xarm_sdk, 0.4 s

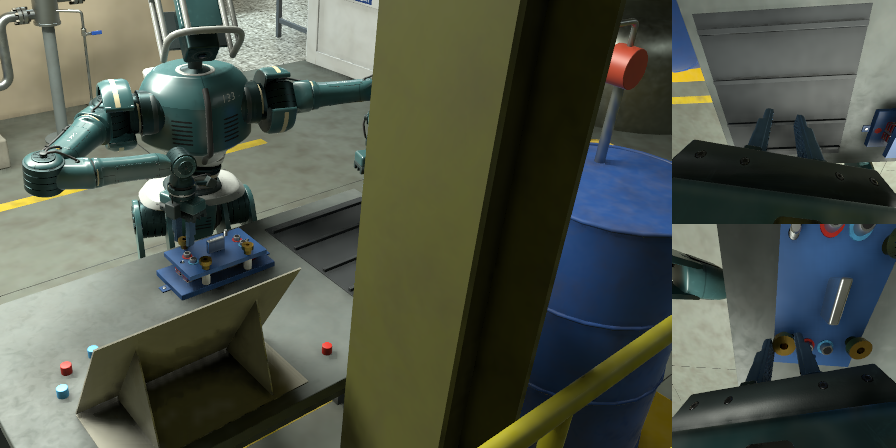R 293 -109 86, 1 -1 -100, 83 55 0, 29. L 358 382 169, -1 0 -100, -1 -100 0, 30. Base. Camera 1831 -435 1041, -78 38 -50, 40 91 6
right.set_servo_cartesian([293.3, -108.6, 86.2, 179.9, 0.7, 123.6])
right.set_gripper_position(223)
left.set_servo_cartesian([358.3, 382.0, 168.7, 179.9, 0.4, -0.6])
left.set_gripper_position(232)
base.move(0.0, 0.0, 0.0)

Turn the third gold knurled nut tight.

right.set_servo_cartesian([293.3, -108.6, 86.7, 179.7, 0.6, 131.6])
right.set_gripper_position(307)
left.set_servo_cartesian([358.2, 382.0, 168.5, 179.9, 0.4, -0.6])
base.move(0.1, -0.2, 0.0)
